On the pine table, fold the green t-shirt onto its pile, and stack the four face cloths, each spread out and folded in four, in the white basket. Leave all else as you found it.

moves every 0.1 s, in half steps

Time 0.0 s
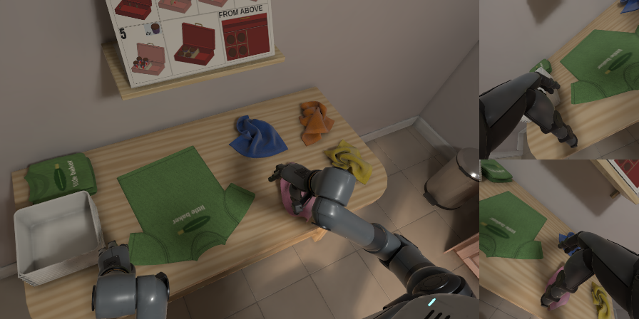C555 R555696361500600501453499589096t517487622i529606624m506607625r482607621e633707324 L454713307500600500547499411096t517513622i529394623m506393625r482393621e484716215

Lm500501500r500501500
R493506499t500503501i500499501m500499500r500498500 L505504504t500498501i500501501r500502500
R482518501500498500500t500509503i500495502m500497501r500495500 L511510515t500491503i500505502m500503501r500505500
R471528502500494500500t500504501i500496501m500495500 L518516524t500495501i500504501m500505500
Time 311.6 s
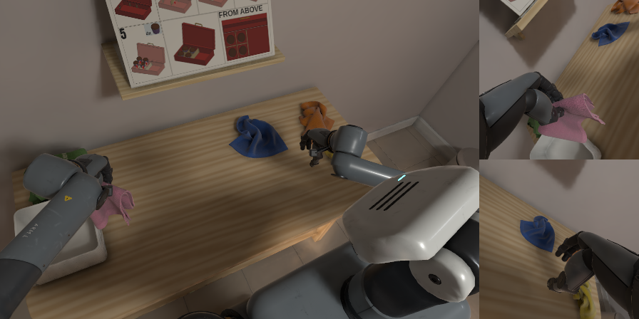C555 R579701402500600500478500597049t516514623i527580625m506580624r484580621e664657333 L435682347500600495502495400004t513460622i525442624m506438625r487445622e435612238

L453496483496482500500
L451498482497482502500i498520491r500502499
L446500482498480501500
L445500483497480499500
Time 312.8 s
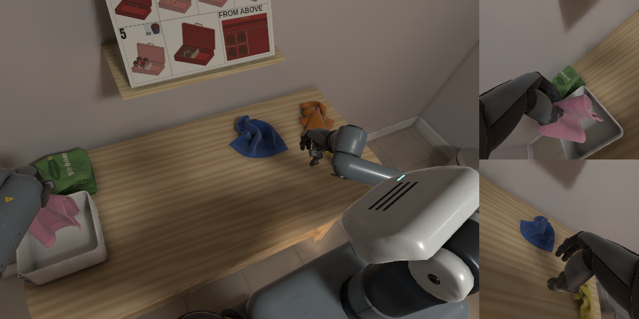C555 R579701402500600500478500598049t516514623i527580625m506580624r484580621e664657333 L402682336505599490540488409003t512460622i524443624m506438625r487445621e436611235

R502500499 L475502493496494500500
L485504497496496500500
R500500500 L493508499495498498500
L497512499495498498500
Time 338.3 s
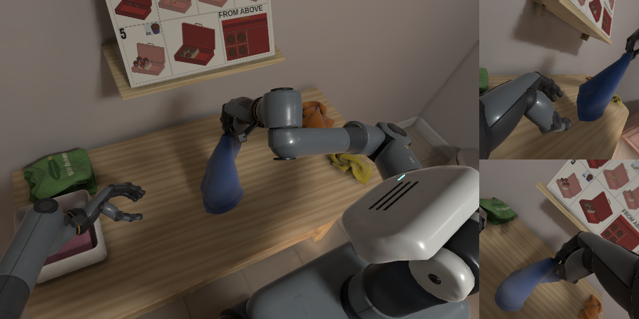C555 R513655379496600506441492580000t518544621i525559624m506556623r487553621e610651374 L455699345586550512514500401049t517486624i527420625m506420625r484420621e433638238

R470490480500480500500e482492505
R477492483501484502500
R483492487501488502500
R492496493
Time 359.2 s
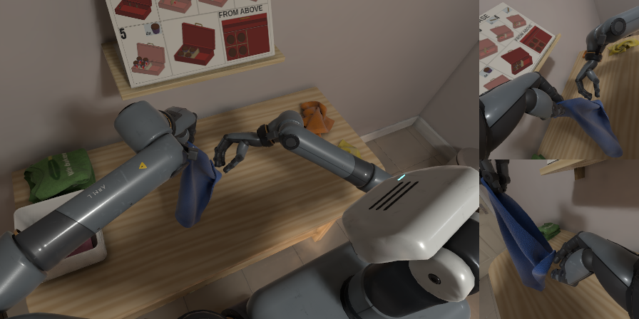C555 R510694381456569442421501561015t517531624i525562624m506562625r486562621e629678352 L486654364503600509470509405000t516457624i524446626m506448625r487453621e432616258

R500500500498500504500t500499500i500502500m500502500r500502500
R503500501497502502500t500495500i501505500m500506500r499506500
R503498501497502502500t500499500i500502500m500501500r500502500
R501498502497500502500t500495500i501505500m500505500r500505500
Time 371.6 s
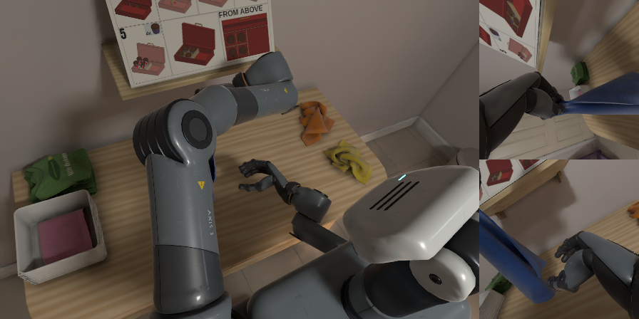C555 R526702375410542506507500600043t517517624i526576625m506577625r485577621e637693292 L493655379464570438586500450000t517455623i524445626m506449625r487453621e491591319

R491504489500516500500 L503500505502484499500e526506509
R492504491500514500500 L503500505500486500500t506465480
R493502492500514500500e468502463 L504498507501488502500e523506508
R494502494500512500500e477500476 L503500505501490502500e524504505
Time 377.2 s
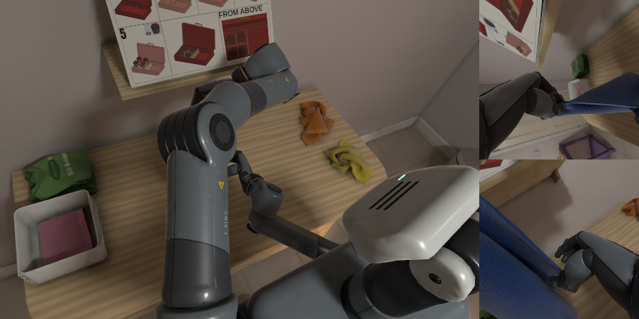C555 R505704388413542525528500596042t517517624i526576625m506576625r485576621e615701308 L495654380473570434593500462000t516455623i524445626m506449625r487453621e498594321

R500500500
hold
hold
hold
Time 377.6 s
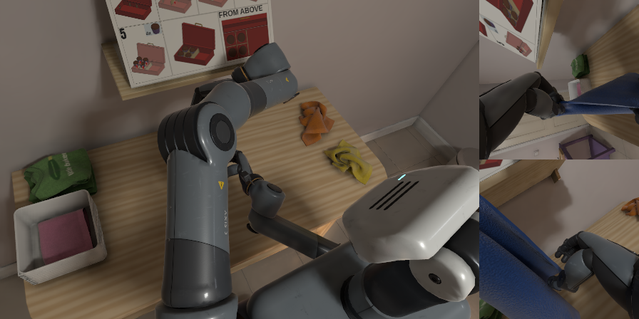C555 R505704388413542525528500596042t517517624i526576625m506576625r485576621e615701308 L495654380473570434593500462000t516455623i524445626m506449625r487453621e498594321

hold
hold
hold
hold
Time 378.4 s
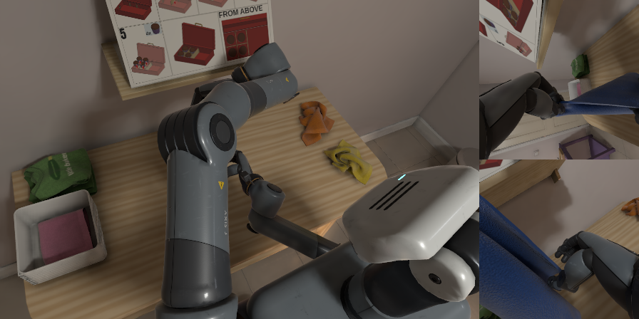C555 R505704388413542525528500596042t517517624i526576625m506576625r485576621e615701308 L495654380473570434593500462000t516455623i524445626m506449625r487453621e498594321

hold
hold
hold
hold
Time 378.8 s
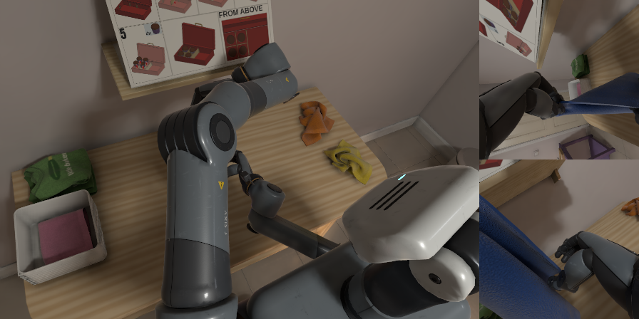C555 R505704388413542525528500596042t517517624i526576625m506576625r485576621e615701308 L495654380473570434593500462000t516455623i524445626m506449625r487453621e498594321

hold
hold
R501500497500502500500t500502500i500498500m500499500r500496500
R501500497500504500500t500508499i500496499m500497499r501494500
R500500496500506500500t500501500i500499500m500499500r500496500
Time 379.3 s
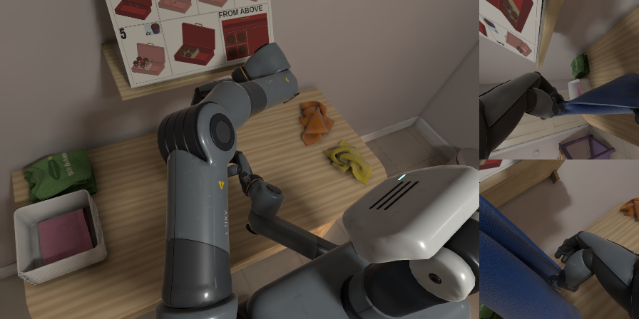C555 R505704387413542527530500596036t517521623i526574624m506574624r485572621e614702307 L495654380473570434593500462000t516455623i524445626m506449625r487453621e498594321

R500500496500506500500t500510498i500494499m500496499r500496500
R502500495500506500500t499500500i500499500m500498500r500498500e496500498
R502500495500508500500t500503500i500496500m500495500r500496500e502500503
R501500493500508500500t500501501i500497501m500496501r500497500e501500506
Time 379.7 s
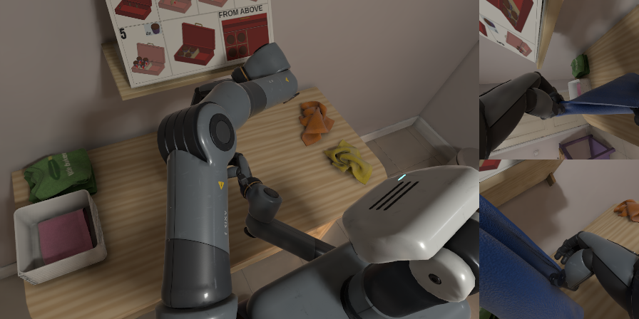C555 R505704386415542531535500594030t517524623i526571624m506570624r486568621e613702306 L495654380473570434593500462000t516455623i524445626m506449625r487453621e498594321

R501500493500508500500i499494500m500495500r500495500e500500504
R502500492500508500500t500503500m500495500r500495500e500500504
R502498492500510500500t500504500i499494500m500494500r500495500e498500505
R501498493500508500500t500504500m500495500r500496500
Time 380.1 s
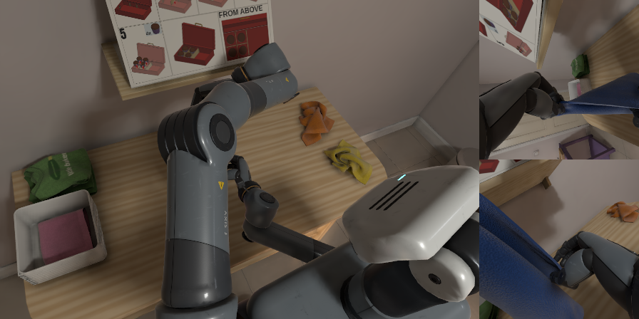C555 R505704385417542537541500591020t517528623i525564625m506564625r486563621e613702307 L495654380473570434593500462000t516455623i524445626m506449625r487453621e498594321

R502500495500508500500t500506500i500496500m500495500r500495500
R501502493500508500500t500504500i499494500m500494500r500496500e495500498
R501500493502506499500t500504500m500495500r500495500e498500505
R500500496500506500500t500504500i499495500m500494500r500495500e498500505
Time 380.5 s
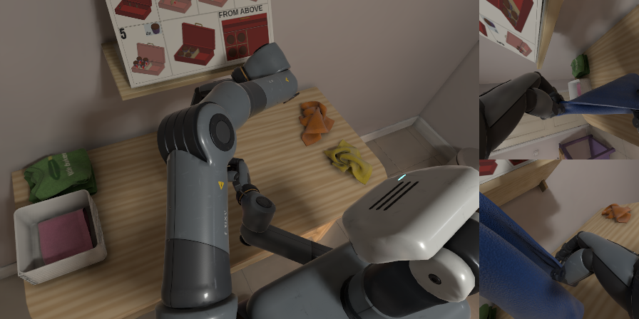C555 R506704384419542541545500589009t517533624i525558625m506558625r487557621e612702307 L495654380473571434593500462000t516455623i524445626m506449625r487453621e498594321

R501500497t500504500i499494500m500494500r500494500e496500500
R501500497500504500500t500505500i499494500m500494500r501494500
Rt500505500i499494500m500494500r501494500
Rt500505500i499493499m500494500r500495500
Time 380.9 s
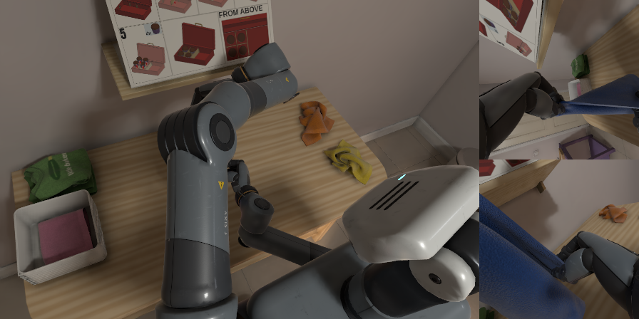C555 R506704383420542543548500588001t517535624i524554626m506552626r487550621e612702307 L495654380473570434593500462000t516455623i524445626m506449625r487453621e498594321

Rt500507499m500495499
Rt501514496i499491497m500495497
Rt503528489i499483493m500490494
Rt505540480i498476488m500486492
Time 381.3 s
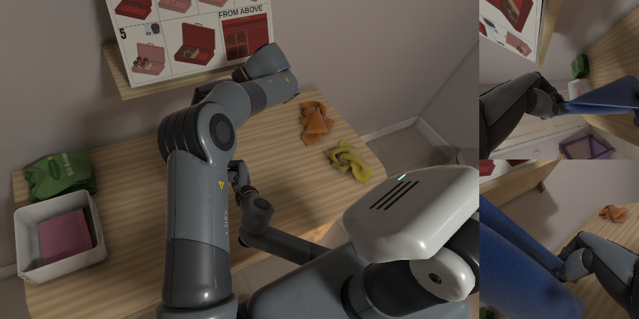C555 R506704383420542543548500588000t516536625i524552625m506552626r487548621e612702307 L495654380473570434593500462000t516455623i524445626m506449625r487453621e498594321

Rt506540479i498475488m500485492
Rt506540479
hold
hold
hold
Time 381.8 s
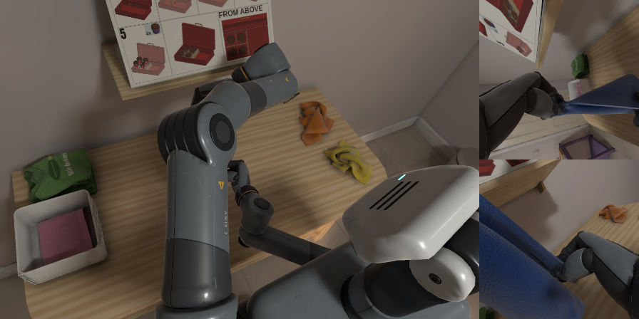C555 R506704383420542543548500588000t516536624i524551625m506552627r487548621e612702307 L495654380473570434593500462000t516455623i524445626m506449625r487453621e498594321

hold
hold
hold
hold
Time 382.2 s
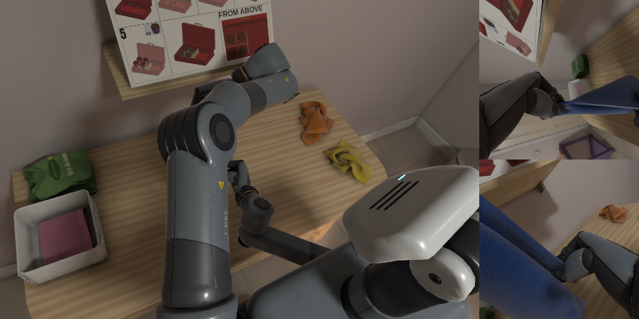C555 R506704383420542543548500588000t516536624i524551625m506552627r487548621e612702307 L495654380473570434593500462000t516455623i524445626m506449625r487453621e498594321

hold
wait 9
R502496499498496497500 L495500496503502498500e501484493
R503492498496492493500 L493502492505506497500e496470484
R505486497495488491500 L489500488510508497500e489462481
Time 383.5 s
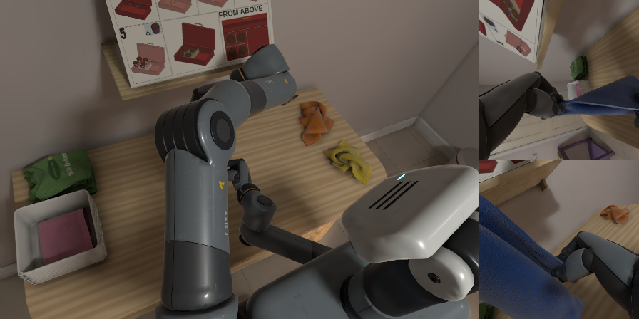C555 R506703383420546539544500590000t516536624i524551625m506552627r487548621e612702307 L494655379472573437591500459000t516455623i524445626m506449625r487453621e497590319

R505484497494486490500 L487502485510508494500e482460476
R505482497492486486500 L486504483510510494500e475462473
R505482497494484485500 L484504484510512494500e468466472
R507482496493482483500 L481504483512512493500e463466468
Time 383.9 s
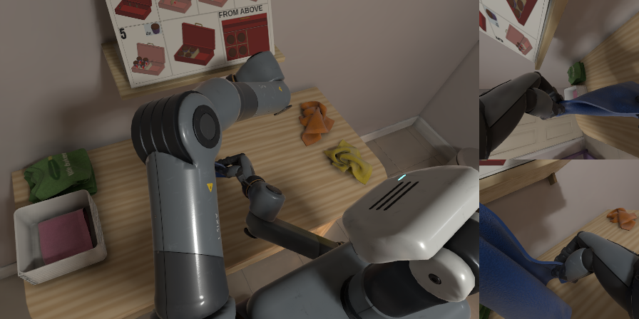C555 R508700382421555528534501594000t516536624i524551625m506552627r487548621e615701311 L490656376471579445588499452000t516455623i524445626m506448625r487453621e492582314

R509480495493482483500 L481504479513512490500
R509478495494480481500 L481504479513512490500e449474462
R507478496494480481500 L481506479513514490500e447482463
R507478496494480481500 L481506479512514489500
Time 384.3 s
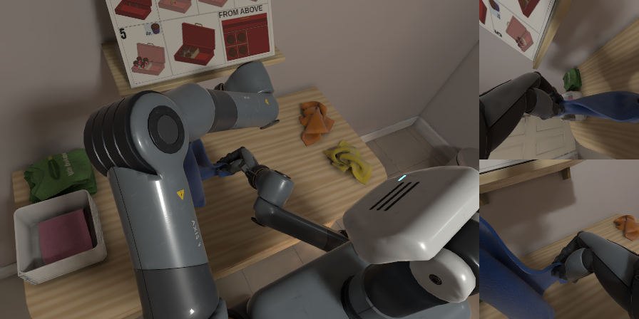C555 R510696381427567514520502598000t516536624i524550625m506552627r487548621e616700318 L486658372472585456583498444000t516455623i524445626m506448626r487453621e482577306

R507480496495478480500 L481506479512512489500
R506480494498478480500 L481506479512512489500
R508480493498480480500 L483508478510512490500
R508482493496482481500 L484508479510512490500
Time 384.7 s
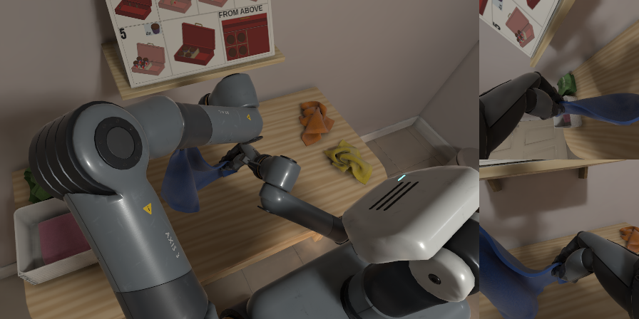C555 R511692380436577502506503600000t517537624i524550625m506552627r487548621e616698326 L482659367476591466577497436000t516455623i524445626m506448626r487453621e473574297

R506484494498484480500 L487508482510512490500
R504486495499484482500 L487510482508510491500
R506486494499484482500 L489512481507510492500
R506486494501484481500 L489514481508510491500
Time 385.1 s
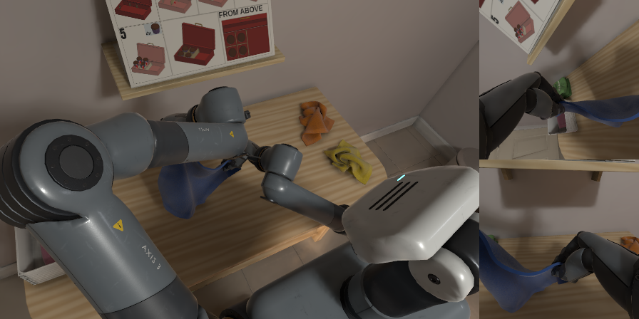C555 R513689378448585494494504600000t517537624i524550625m506552626r487548621e614695333 L480662364479594474571496430000t516455623i524446626m506447626r487453621e465573290

R505486493501484481500e493482536 L491516480508510491500e471500466
R506486490500482479500 L490518478508510491500e471502466
R506488490502482478500 L492518477507510489500e470506464
R507488492503482480500 L492520477507512489500
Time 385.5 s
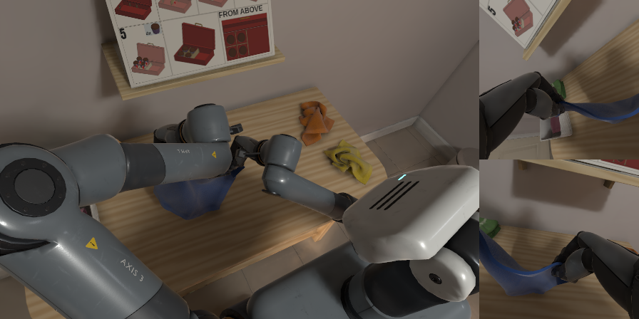C555 R515687376462592489482505598000t517537624i524550625m506552626r487548621e612692341 L478666359485597481565495424000t516455623i524446626m506447626r487453621e459574282

R507488492503482480500 L492522477507512489500
R506486490504484479500 L492524477506510490500
R504488491504484479500 L492524477506510490500
R504490491505484481500 L493522479506510490500m500514492
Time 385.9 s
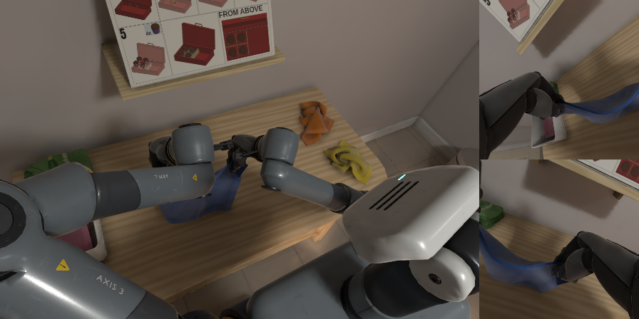C555 R516684374478597488471505596000t517537624i524550625m506551626r487548621e609688347 L477671355491599487558494419000t515455623i524446626m506447626r487453621e452577274

R506490490504484482500 L494522478506510490500e466530464
R506488490505486484500 L495522480506508490500e465536462
R504490491505486484500 L494522481504508491500e469536465
R505492493505486484500 L492520482504508491500
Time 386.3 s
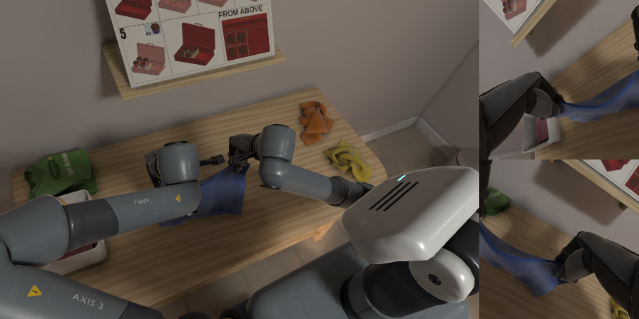C555 R518682372491599489462507592000t517537624i524550625m506551626r487548621e607685351 L476676351498600491552493415000t515455623i524446626m506447627r487453621e445584267

R505492493506488485500 L496518484505508493500
R505494493505490488500 L498516485503506494500e501494481
R503494494506490490500 L499514487503506494500e518468492
R504494495504492491500 L500510491502506495500e524462498
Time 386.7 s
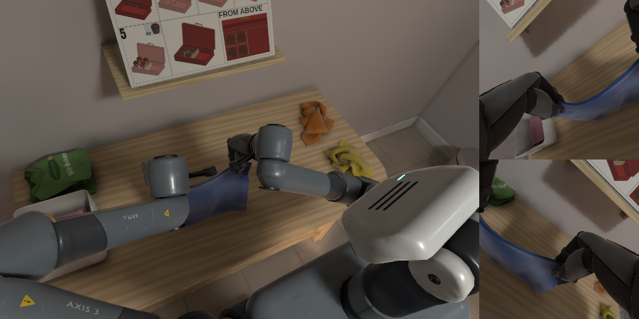C555 R519681371501600493455506589000t517537624i524550625m506551626r487548621e605682354 L475679348502600493548493412000t515455623i524446626m506446627r487453621e444584262

R504496495503494494500 L498508492502504496500e522468499
R501498497501496497500 Le514480501
hold
L499500498
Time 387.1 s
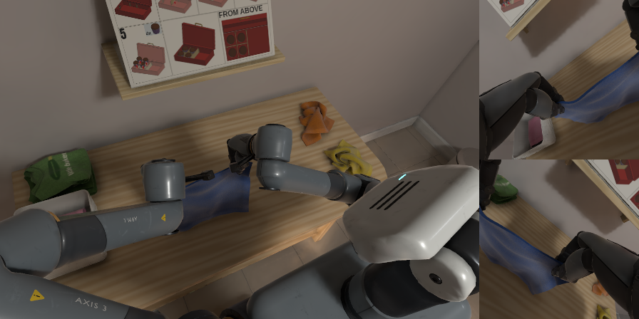C555 R519680370503600494453507588000t517537624i524550625m506551626r487548621e605681355 L475680347503600494547494412000t515455623i524446626m506446627r487453621e447579262

hold
L500500500
hold
hold
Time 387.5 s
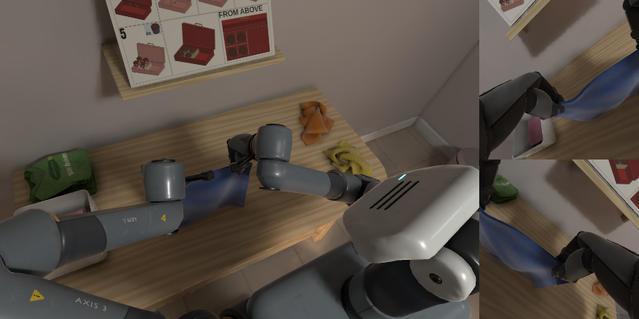C555 R519680370503600494453507588000t517537624i524550625m506551626r487548621e605681355 L475680347503600494547494412000t515455623i524446626m506446627r487453621e447579262

hold
hold
hold
hold
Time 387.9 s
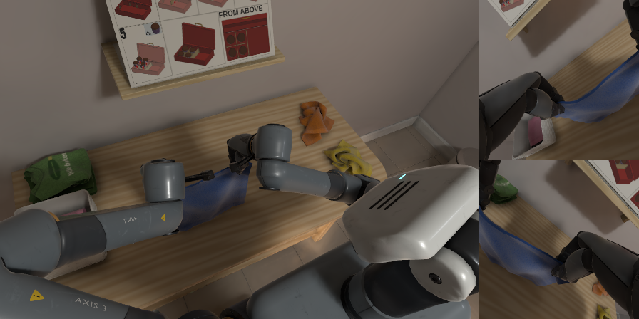C555 R519680370503600494453507588000t517537624i524550625m506551626r487548621e605681355 L475680347503600494547494412000t515455623i524446626m506446627r487453621e447579262

hold
hold
hold
hold
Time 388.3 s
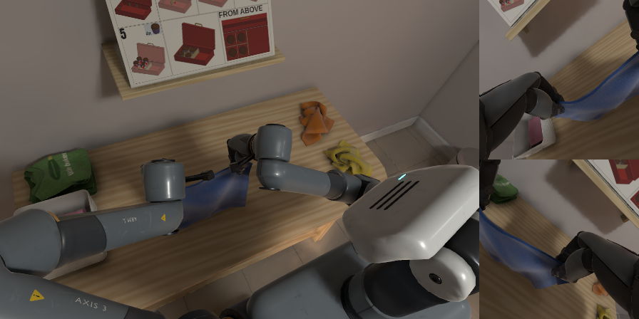C555 R519680370503600494453507588000t517537624i524550625m506551626r487548621e605681355 L475680347503600494547494412000t515455623i524446626m506446627r487453621e447579262

hold
hold
hold
hold
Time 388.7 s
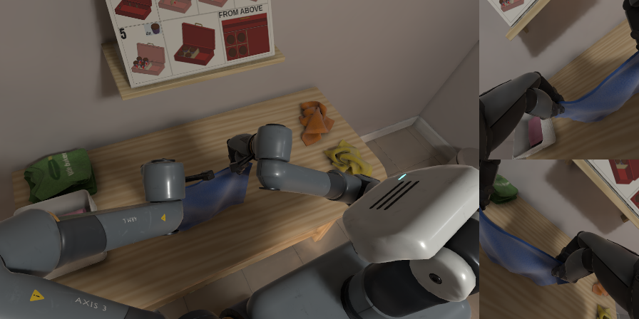C555 R519680370503600494453507588000t517537624i524550625m506551626r487548621e605681355 L475680347503600494547494412000t515455623i524446626m506446627r487453621e447579262

hold
hold
hold
hold
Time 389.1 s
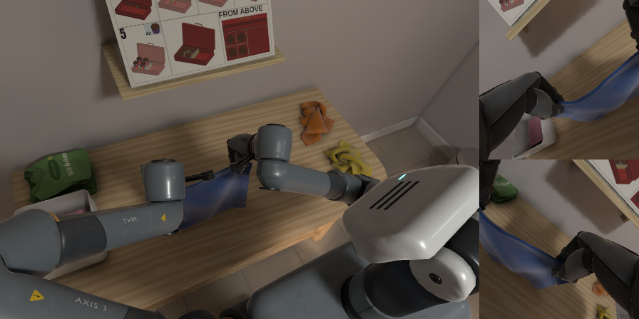C555 R519680370503600494453507588000t517537624i524550625m506551626r487548621e605681355 L475680347503600494547494412000t515455623i524446626m506446627r487453621e447579262

hold
hold
hold
hold
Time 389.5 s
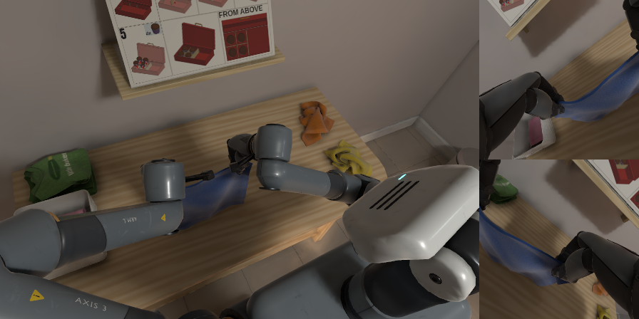C555 R519680370503600494453507588000t517537624i524550625m506551626r487548621e605681355 L475680347503600494547494412000t515455623i524446626m506446627r487453621e447579262

hold
hold
hold
hold
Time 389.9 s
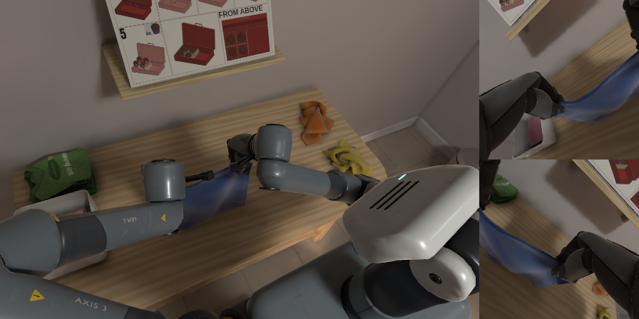C555 R519680370503600494453507588000t517537624i524550625m506551626r487548621e605681355 L475680347503600494547494412000t515455623i524446626m506446627r487453621e447579262

hold
hold
hold
hold
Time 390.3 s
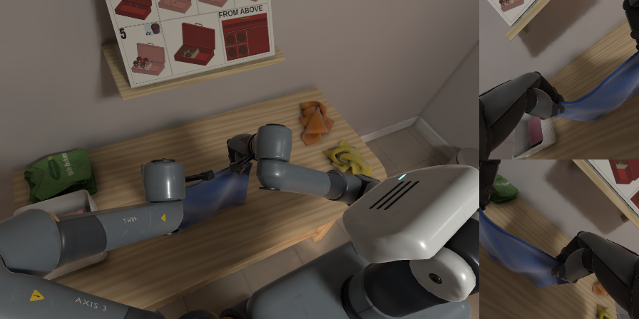C555 R519680370503600494453507588000t517537624i524550625m506551626r487548621e605681355 L475680347503600494547494412000t515455623i524446626m506446627r487453621e447579262

hold
hold
hold
hold
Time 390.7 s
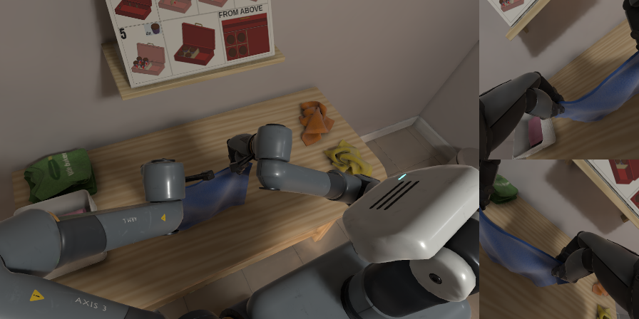C555 R519680370503600494453507588000t517537624i524550625m506551626r487548621e605681355 L475680347503600494547494412000t515455623i524446626m506446627r487453621e447579262

hold
hold
hold
hold
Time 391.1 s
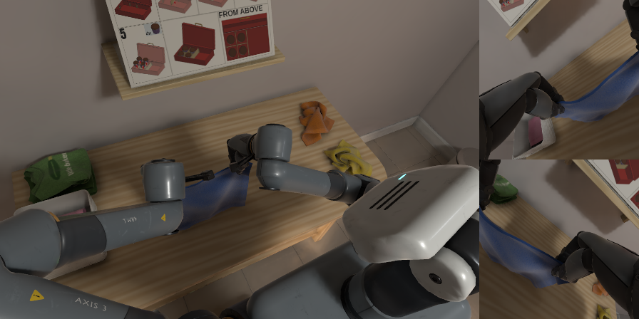C555 R519680370503600494453507588000t517537624i524551625m506551626r487548621e605681355 L475680347503600494547494412000t515455623i524446626m506446627r487453621e447579262

R499504503 L498506501499500498500
R498508504 L499510503e494512506
R498514505499500498500 L498514505e491518508
R497518506 L497518506497500499500e490520510
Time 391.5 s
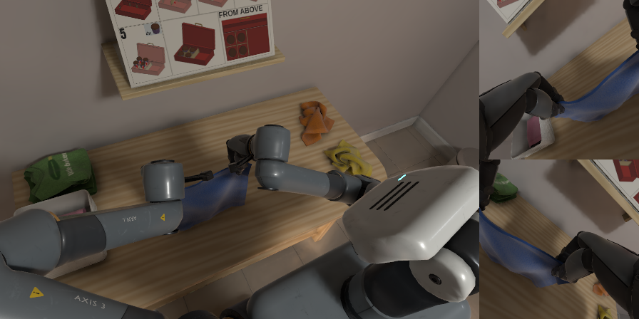C555 R519683371504600493454508588000t517537624i524551625m506551626r487548621e605682355 L474683348504600494547493412000t515455623i524446626m506446627r487453621e446581263

R495520507 L496520509e490520515
R495520507 L496522509e490518515
R496522509499500498500 L496522509e490520515
R494524510 L497522511e488522516
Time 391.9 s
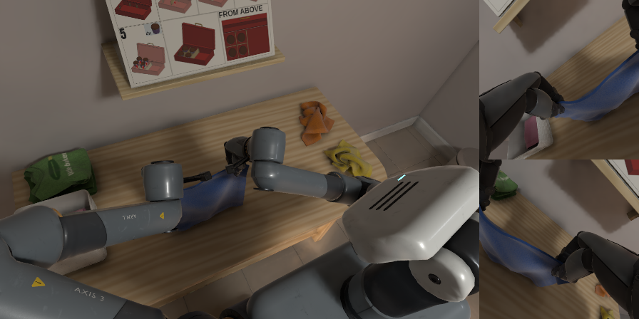C555 R518687373505600493454508588000t517537624i524551625m506551626r487548621e606682355 L474688350504600492547491412000t515455623i524446626m506446627r487453621e444585267

R492526514 L492526514499500498500e487528517
R489528518498500501500 L489528518e487532517
R489530522 L487530521e487536517
R487532526 L485532527e487540521
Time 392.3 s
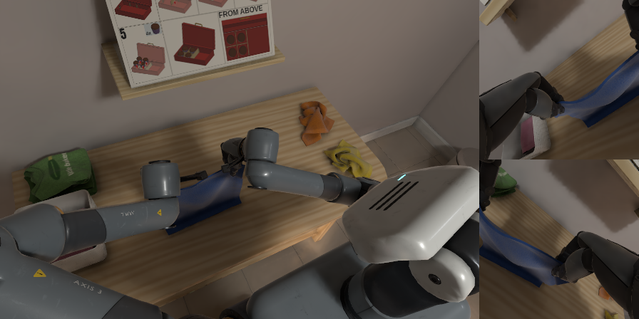C555 R516694377504600492454509588000t517537624i524551625m506551626r487548621e607683354 L471694354505600492547490412000t515455623i524446626m506446627r487453621e441592270

R484534529500500500500 L484534529499500498500e489540525
R482536533 L484536532e488544523
R482536533499500498500 L482536533e490544524
R482536533 L482536533500500500500e493544525
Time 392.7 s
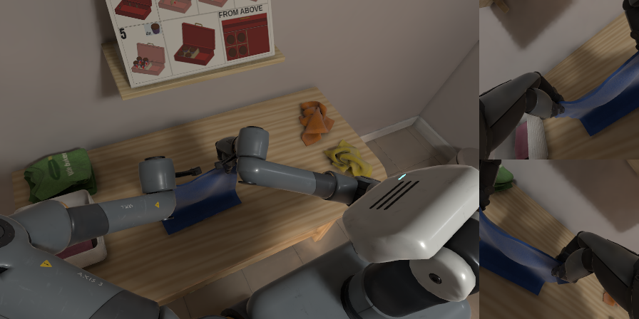C555 R512702384506599491454510588000t517537624i524551625m506551626r487548621e606682354 L467702361505599491546489412000t515455623i524446626m506446627r487453621e439601276

R481536531498500501500 L482536533
R482538533 L482536533499500498500
R481538536498500501500 L481538536
R480540537 L482540538
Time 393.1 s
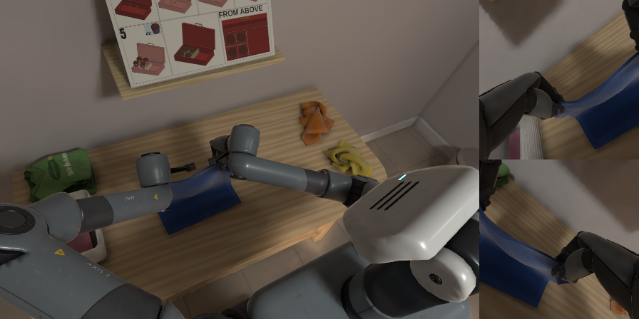C555 R508710392505599490454512588000t517537624i524551625m506551626r487548621e603682355 L464710369506599490546488412000t515455623i524446626m506446627r487453621e439607282

R479540540499500498500 L480540539497500499500
R479540540 L479540540
R480538537500500500500 L480538539
R481538536498500501500 L481536536500500500500
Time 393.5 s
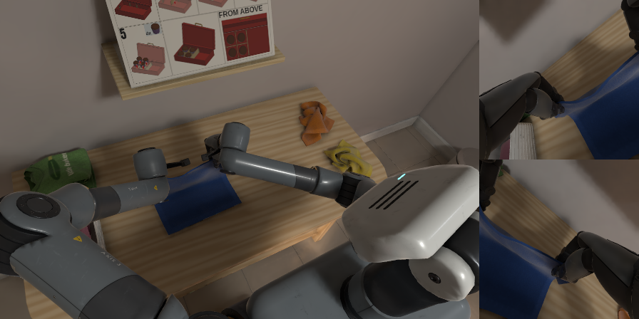C555 R503719400507599489454513588000t517537624i524551625m506551626r487548621e598681356 L459719377506599488546486412000t515455623i524446626m506446627r487453621e442614290

R481534536 L481534536e517524534
R482532533500500500500 L483534535499500498500
R482530533500500500500 L482530533
R482530533 L481528531
